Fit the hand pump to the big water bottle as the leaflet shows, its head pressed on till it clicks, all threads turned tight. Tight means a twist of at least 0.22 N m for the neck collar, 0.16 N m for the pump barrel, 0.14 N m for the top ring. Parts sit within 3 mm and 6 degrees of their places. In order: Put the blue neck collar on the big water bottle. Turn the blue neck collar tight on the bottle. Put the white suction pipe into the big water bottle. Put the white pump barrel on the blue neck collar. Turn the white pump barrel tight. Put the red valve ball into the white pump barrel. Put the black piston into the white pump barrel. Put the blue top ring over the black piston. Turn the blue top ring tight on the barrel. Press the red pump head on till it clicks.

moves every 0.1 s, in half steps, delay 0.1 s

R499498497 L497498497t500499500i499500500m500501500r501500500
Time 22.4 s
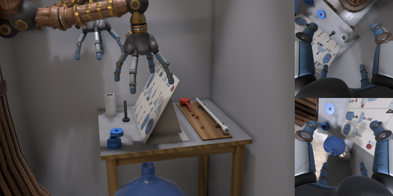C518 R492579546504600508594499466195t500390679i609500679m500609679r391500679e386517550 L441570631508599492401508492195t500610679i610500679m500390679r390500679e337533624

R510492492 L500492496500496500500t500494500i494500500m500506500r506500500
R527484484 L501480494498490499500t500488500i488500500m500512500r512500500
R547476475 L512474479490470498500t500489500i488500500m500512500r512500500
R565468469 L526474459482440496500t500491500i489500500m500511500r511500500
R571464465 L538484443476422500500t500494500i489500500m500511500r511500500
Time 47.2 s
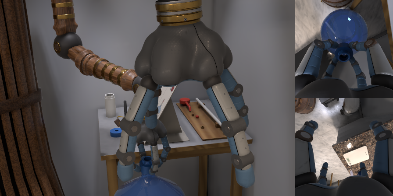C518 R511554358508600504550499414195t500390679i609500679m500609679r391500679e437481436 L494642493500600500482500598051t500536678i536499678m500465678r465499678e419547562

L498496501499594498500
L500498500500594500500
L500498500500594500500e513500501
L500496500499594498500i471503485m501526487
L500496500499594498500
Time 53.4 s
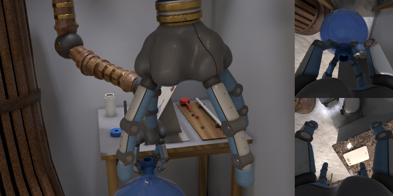C518 R510554358508600504550499414195t500390679i609500679m500609679r391500679e437481436 L493643493500600500573500568051t500536678i536499678m500465678r465500678e420547563

L500496500499594498500
L500496500500594500500e513500501
L500496500500594500500i472504486m502528485
L500496500500594500500
L500496500500590500500
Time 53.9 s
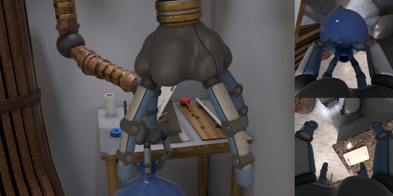C518 R511554358508600504550499414195t500390679i609500679m500609679r391500679e437481436 L493644493500600500599500483051t500536678i535499678m499465678r465500678e422547564

L500496500500578500500
L499496498500560500500
L499496498500532500500i472506486m505528485
hold
hold
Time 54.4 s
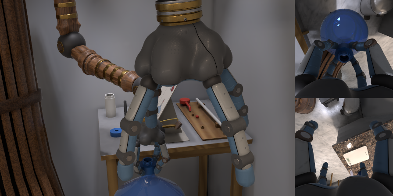C518 R511554358508600504550499414195t500390679i609500679m500609679r391500679e437481436 L494644493500600500582500443050t500536678i535498678m498465678r464501678e422547565

Lt500482492i475504488m504525487r525499488
Lt500492497i488503495m503512495r512499495
L499496498499500498500t500501500i500500501m500500501r500500501
L499496498499496498500i501500500m500499500r499500500
L498498499500488500500t500502500i502501500m500499500r499501500
L498500499500474500500t500502500i502501499m500499499r499501499
L498500499500444500500t500504499i503500499m500497499r497501499
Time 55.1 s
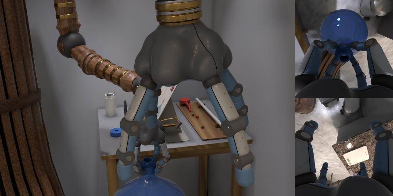C518 R510554358508600504550499414195t500390679i609500679m500609679r391500679e437481436 L494643493500600500584500446055t500538679i537497679m498462679r462501679e422547565

L498500499500422500500t500504500i506501500m501494499r495500500
L498500501500426500500r495499500
L498500501500442500500t500502501r497499501
L498498501500468500500i501501500m501499500
L498498501500490500500i500501500
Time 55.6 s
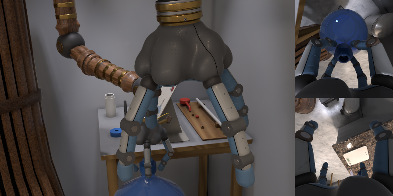C518 R511554358508600504550499414195t500390679i609500679m500609679r391500679e437481436 L494644493500600500600500503066t500542679i543499679m499457678r457501679e421547564

hold
hold
Lt500497500i498500500m500501501r503500500
L498498501500502500500t500495500i495500500m500504501r506500500
L498498501500504500500t500495500
L498498501500504500500t500495500i495500500m500506500r506499500
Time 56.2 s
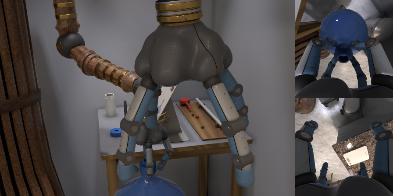C518 R511554358508600504550499414195t500390679i609500679m500609679r391500679e437481436 L494644493500600500600500507061t500539679i541500679m500458679r460501679e421547564

L498498501499508498500t500495500i495500500m500506500r506499500
L498498501499520498500t500495500i495500500m500506500r506500500
L496498501500550500500t500496498i494501498m501506497r506500497
L496500501500576500500t500489495i484502493m502518492r517499492
L496500501500578500500t500482491i474502487m503528486r528497486
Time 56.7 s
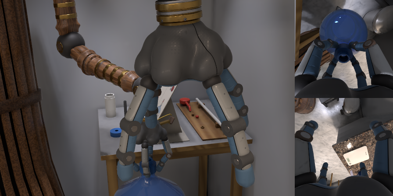C518 R511554358508600504550499414195t500390679i609500679m500609679r391500679e437481436 L494644493500600500596500470052t500535679i536498679m498463679r464503679e421547564

L498498501500566500500t500480490i472503486m504529486r529495485
L498498501500540500500i473508487m509527487r528490486
Li473514487m514527487r527485486
L496496501i474518487m517527487r526482486
Li474520486m518527486r526480486
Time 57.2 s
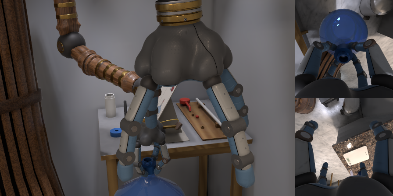C518 R511554358508600504550499414195t500390679i609500679m500609679r391500679e437481436 L494644493500600500583500444049t500534678i535490678m490465678r467510678e422547564

Lt500485493i477515489m513523489r523485489
Lt500494498i491504497m504509497r508496497
L498492501t500501500i500499500m499500500r499500500
L498472501t500501500i501500500m500499500r499500500
L498448501499504498500t500501500i502500500m501498500r499499500
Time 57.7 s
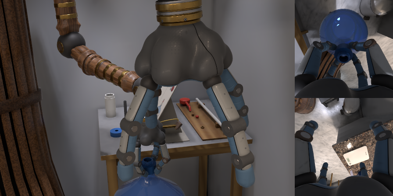C518 R511554358508600504550499414195t500390679i609500679m500609679r391500679e437481436 L494643493500600500583500444052t500536679i536490678m489464678r465510678e422547564

L510430499495492489500t500502499i502501499m501498499r499499499
L525426502489474480500t500505500i505501500m502495500r494498500
L547434504477452469500t500507500i506505501m505494501r492495501
L564446506466432459500i506507501m507495501r493493501
L570456508459424461500i504507501m507497501r496494501
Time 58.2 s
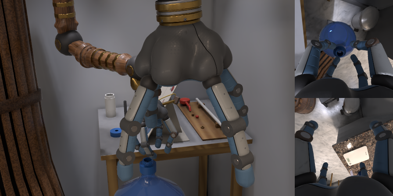C518 R510554358508600504550499414195t500390679i609500679m500609679r391500679e437481436 L503625493520597490592477468064t500542679i541493678m493458679r459506679e418546574

L569462511452426467500t500501500i502505500r498496500
L568468515447426473500t500501500r499497500
L569474519442426476500m501499500
L570476521435426482500
L572480529429426490500
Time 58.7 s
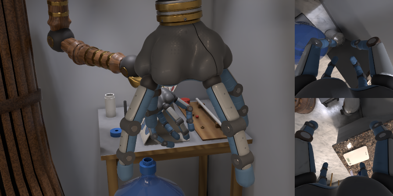C518 R511554358508600504550499414195t500390679i609500679m500609679r391500679e437481436 L526615497560576475572462558069t500544679i544499679m499456679r456500679e406543582

L576482536425426499500
L575486540423426508500
L572490545424426516500
L571492550425426522500
L568496554429426527500
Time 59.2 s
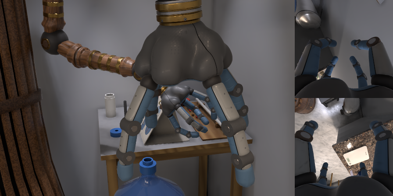C518 R511554358508600504550499414195t500390679i609500679m500609679r391500679e437481436 L545612507572564474518519596069t500544679i544499679m499455679r456500679e403544575

L565500557431426529500
L560502561433424530500
L554508564439422535500
L551510567449422540500
L546512566459422542500
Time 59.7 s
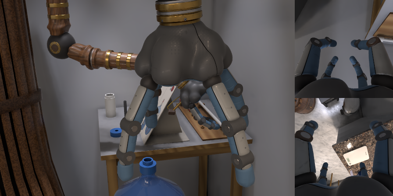C518 R511554358508600504550499414195t500390679i609500679m500609679r391500679e437481436 L563614525568572484444565551069t500544679i544499679m499455679r456500679e413547563

L542514565468420544500
L538518566476416543500
L537522569485412543500
L531524568497414542500
L525526564506422540500
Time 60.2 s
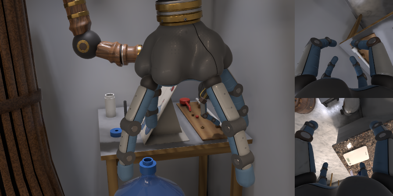C518 R511554358508600504550499414195t500390679i609500679m500609679r391500679e437481436 L574620545538592507412539472069t500544679i544499679m499455679r456500679e439545553

L519526557511430532500e635454472
L512522546515444525500
L507520542518454520500
L505520534517462516500
L502516522511474511500
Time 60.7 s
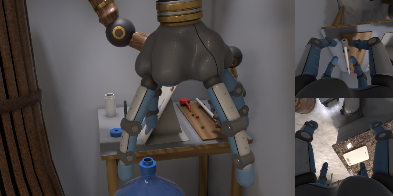C518 R511554358508600504550499414195t500390679i609500679m500609679r391500679e437482437 L577628560503596529434524429069t500544679i544499679m499455679r456500679e471534546

L499510511506486507500
L497504505503494503500
hold
hold
hold
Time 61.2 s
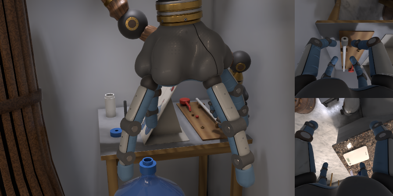C518 R511554358508600504550499414195t500390679i609500679m500609679r391500679e437482437 L577631563495594533440524424069t500544679i544499679m499455679r456500679e483527545

hold
L494504500502502499500t500497500i497501500m501504500r503500500
L494512500t500496500i496501500m501506500r505500500
L494520500t500496500r505500500
L494524500t500496500i496500500m500505500r505500500
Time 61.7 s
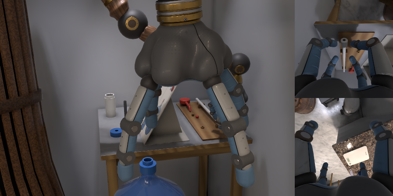C518 R511554358508600504550499414195t500390679i609500679m500609679r391500679e437482437 L577633563495594534439524424062t500541679i541500679m500459679r459500679e483527545

L494524500t500499500i499500500m500501499r501500499
L494522500t500495499i493500498m500508497r508500497
L496516499t500499500i499500500m500501500r501500500
L496508501t500496498i494500498m500506498r506500498
L496502501t500489496i485500494m500516494r515500494
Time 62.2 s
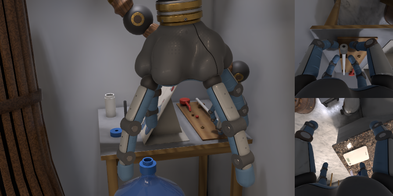C518 R511554358508600504550499414195t500390679i609500679m500609679r391500679e437482437 L577640562495594534439524424052t500537678i537500678m500465678r465500678e488523546

Lt500499500i498500500m500502500r502500500
Lt500494498i492500497m500509497r508500497
Lt500507503i510500504m500489504r490500504
Li507500503
Lt500506503i508500504r491500504
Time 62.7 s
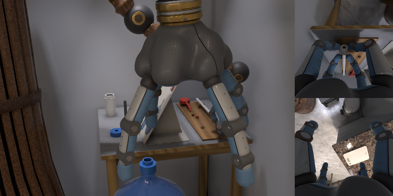C518 R511554358508600504550499414195t500390679i609500679m500609679r391500679e437482437 L577641563495594534439524424043t500533677i532500677m500470676r470500676e489523546

L494494500
Li501500500
L494494500r499500500
hold
hold
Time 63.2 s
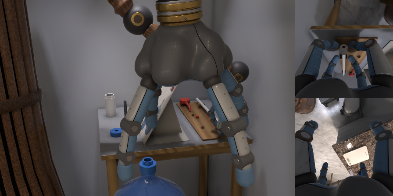C518 R511554358508600504550499414195t500390679i609500679m500609679r391500679e437482437 L576640562495594534439524424054t500537679i537500679m500464678r464500679e488523546

L496496501500502500500t500496499i498500500m500502500r503500500
Lt500494499i496500500m500504500r505500500
Lt500494500i496500500
Lt500496500i495500500m500504500r505500500
L494494500500502500500t500496500i495500500m500504500r505500500
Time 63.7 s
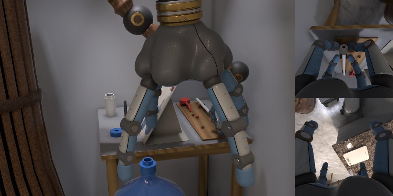C518 R511554358508600504550499414195t500390679i609500679m500609679r391500679e437482437 L576640563495594534439524425045t500531679i534500679m500467678r468500679e488523546

Lt500495500i495500500m500504500r505500500
L496496501i495500500m500504500r505500500
L496496501500502500500t500498500i500500499m500504500r505500500
Lt500501500i501500500m500504500r505500500
Lm500504500r505500500
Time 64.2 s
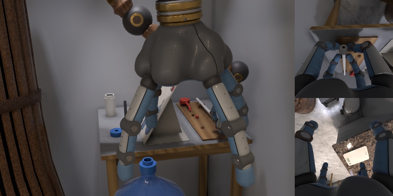C518 R511554358508600504550499414195t500390679i609500679m500609679r391500679e437482437 L576640563496594534437524426035t500527679i530499679m500473679r475500679e487524546

Li500501500m500505500r506500500
L496496499500502500500m500505500r506500500
Lm500505500r506500500
Lm500505500r501500499
L496496501500502500500m500505500
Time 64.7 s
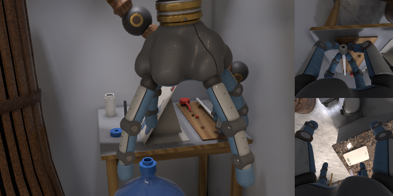C518 R511554358508600504550499414195t500390679i609500679m500609679r391500679e437482437 L576640562496594534437524426029t500528679i531500679m500479679r481500680e487524546

L496494501t500496499i495500498m500505498r507500497
L494484502t500489495i484500493m500515491r518499491
L496470499t500482491i474500487m499524484r528499484
L496454499t500481489i472501484m498526482r528498481
L496446499t500483490i474504485m496523485r525496483
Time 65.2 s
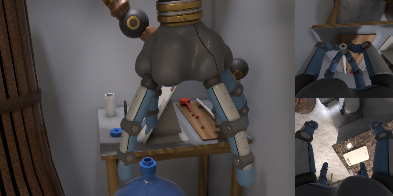C518 R511554358508600504550499414195t500390679i609500679m500609679r391500679e437482437 L576636563496594534436524427019t500524677i525496677m504485676r488504676e484526546

L496446499i478509487m493521486r521493486
L496450501i481512489m491520487r520492487
L498460501i481513489m491520487r520491487
L498472501501500502500i481514489m490520487r521490486
L498484501i481515489r521489486
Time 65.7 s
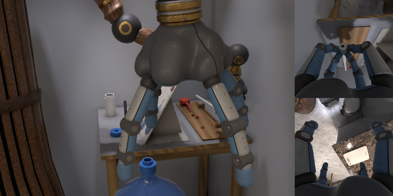C518 R511554358508600504550499414195t500390679i609500679m500609679r391500679e437482436 L576624562496594534436524427017t500523677i523493675m505487675r489505676e477530545

Lt500484491i481516489m489520487r521488486
Li481517489
L496496499i481518489m488519488r521487486
L496492499t501483490i480519488m487519487r521486485
L497478495
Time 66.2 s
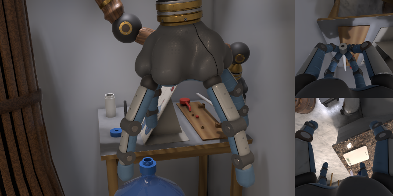C518 R511554358508600504550499414195t500390679i609500679m500609679r391500679e437482437 L576623562495594534436523427017t500523677i523494676m505487675r489505676e478530545

L500460485498500499500t501483490i480521488m486519487r521485485
L507436463489500499500
L509420440483500498500t501483491m485519488r522483485
L508414421479500497500
L508418411477500498500t501483490m484519487r522482484
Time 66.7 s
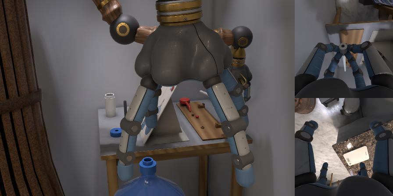C518 R511554358508600504550499414195t500390679i609500679m500609679r391500679e437482436 L579605549498597523436516425017t500523677i523494676m505486676r489505676e475531542

L504420406472500497500t501482489r522481484
L500422405470500497500t501482489m483519487
L493422405468500498500t501483490
L487422404466500497500t501483490m482519487
L479424406465500495500t501483490m481519487
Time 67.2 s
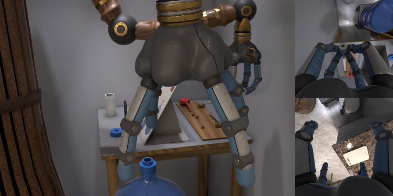C518 R511554358508600504550499414195t500390679i609500679m500609679r391500679e437482437 L579586525501600498436499423017t500523677i523494676m505486676r489504676e475531537

L472424408464502497500t502483490
L464422410462502498500t502483490
L455424417462502496500t502483490
L441424425462504496500t502483490
L432424431460504496500t502483490
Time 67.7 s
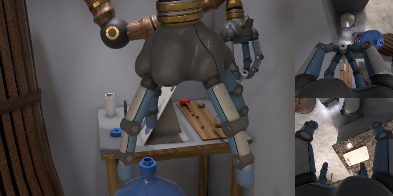C518 R511554358508600504550499414195t500390679i609500679m500609679r391500679e437482437 L570565499506593464434477428017t500523677i523494676m505486676r489504676e468533534

L421426442460504498500t502483490
L409428454460506498500t502483490
L402432466463506500500t502483490
L395438480465506499500t502482490
L390444492465506499500t502482489
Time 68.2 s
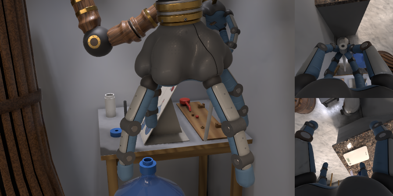C518 R511554358508600504550499414195t500390679i609500679m500609679r391500679e437481437 L547545485508575434430457443017t500523677i523494676m505486676r489504676e452541538

L385448502467508500500t502482489
L383454512471508501500t502482489
L383458520473508501500t502482489
L382464529476508502500t502482489
L384472537478508502500t502482489r521482485
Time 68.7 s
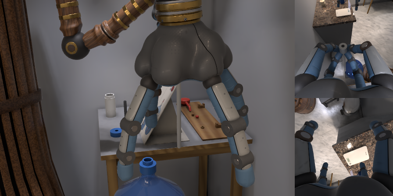C518 R511554358508600504550499414195t500390679i609500679m500609679r391500679e437481436 L513530488504554416426445461017t500523677i523494676m505486676r489504676e422547563

L394482538482510501500t502482489
L410490536486508502500t502482489
L444498523490506503500t502482489
L476504511t502482489
L492504502t502482489
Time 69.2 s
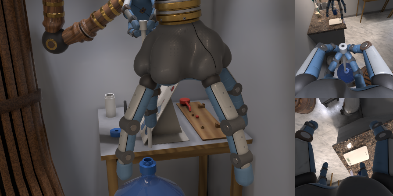C518 R510553358508600504550499414195t500390679i609500679m500609679r391500679e437481436 L493527495500545411425441471017t500523677i523494676m505486676r489504676e404544577

Lt503482489
Lt503482489
Lt503482489
Lt503482489
Lt503482489
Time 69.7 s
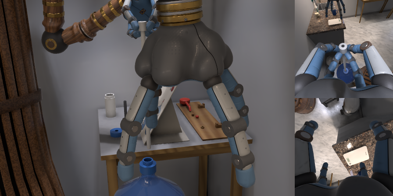C518 R511554358508600504550499414195t500390679i609500679m500609679r391500679e437481436 L493528495499545410425440471017t500523677i523494676m505486676r489504676e403544578

L496500501t503482489
L498502501t503482489
Lt503482489
Lt503482489
Lt503482489
Lt503482489
L494502500t503482489
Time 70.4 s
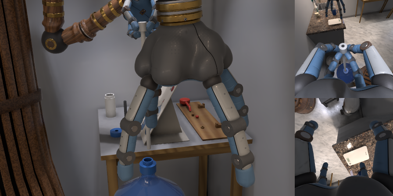C518 R511554358508600504550499414195t500390679i609500679m500609679r391500679e437481436 L493528495499545411425440471017t500523677i523494676m505486676r489504676e403544578

L493510498t503482489
L492518494t503482489
L491524488t503482489
L491526488t503482489
L492526494t503482489
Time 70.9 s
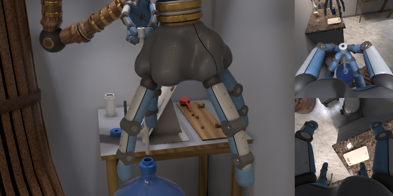C518 R511554358508600504550499414195t500390679i609500679m500609679r391500679e437481436 L492533493499545410425440471017t500523677i523494676m505486676r489504676e400543580

L493522498t503482489
L496518499t503482489
L496514501t503482489
L498510501t503482489
L498508501t503482489
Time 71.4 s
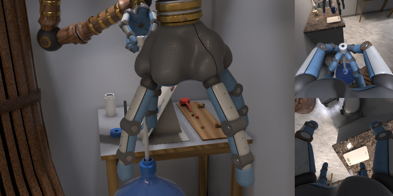C518 R511554358508600504550499414195t500390679i609500679m500609679r391500679e437481436 L492539493499545410425440471017t500523677i523494676m505486676r489504676e397542582

L496508501t503482489
L496508501t503482489
L496508501t503482489
L496506501t503482489
L498502499t503482489
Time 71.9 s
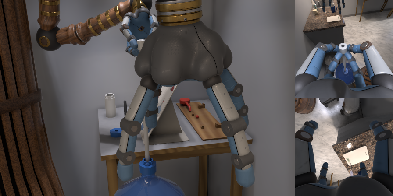C518 R511554358508600504550499414195t500390679i609500679m500609679r391500679e437481436 L492542493499545410425440471017t500523677i523494676m505486676r489504676e396542583

L498500499t503482489
Lt503482489
Lt503482489
Lt503482489
Lt503482489
L496502501t503482489
L496510501t503482489
L496524501t503482489
